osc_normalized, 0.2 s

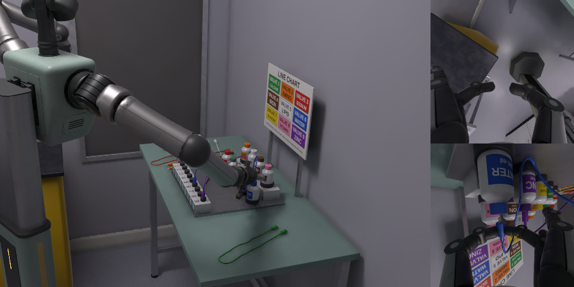R 677 -408 131, 89 26 -37, -27 96 1, 6, tips 0 -15 129, 23 77 146, 0 9 131, -23 76 145. L 355 429 316, 0 0 -100, 0 -100 0, 23, tips 0 21 129, 23 -100 131, 0 -19 131, -23 -100 131. Base. Camera -740 -1444 993, 69 61 -39, 67 -74 3

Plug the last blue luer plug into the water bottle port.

[-0.008, -0.001, -0.037, 0.004, -0.013, 0.000, 1.00, 0.000, 0.000, 0.000, 0.000, 0.000, 0.000, 0.000, 0.000, 0.000, 0.000, 0.006, 0.002, 0.000, 0.000, 0.000, 0.000, 0.000, 0.000, 0.64, 0.000, 0.000, 0.000, 0.000, 0.000, 0.000, 0.000, 0.000, 0.000, 0.000, 0.000, 0.000, 0.000, 0.000, 0.000]
